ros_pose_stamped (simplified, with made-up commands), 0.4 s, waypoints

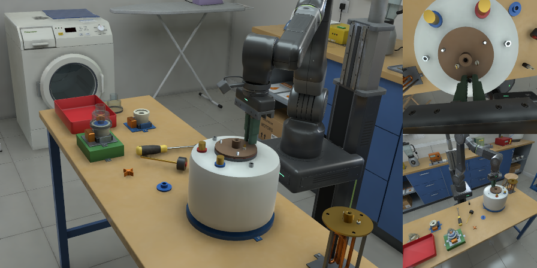R 440 262 216, 0 0 -100, 2 -100 0, 9. Camera 1012 1150 698, -40 -82 -42, -91 42 5
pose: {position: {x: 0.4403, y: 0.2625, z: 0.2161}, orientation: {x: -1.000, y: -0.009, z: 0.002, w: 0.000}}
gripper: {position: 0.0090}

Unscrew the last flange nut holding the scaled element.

pose: {position: {x: 0.4405, y: 0.2618, z: 0.2157}, orientation: {x: -0.964, y: -0.266, z: 0.000, w: 0.001}}
gripper: {position: 0.0240}
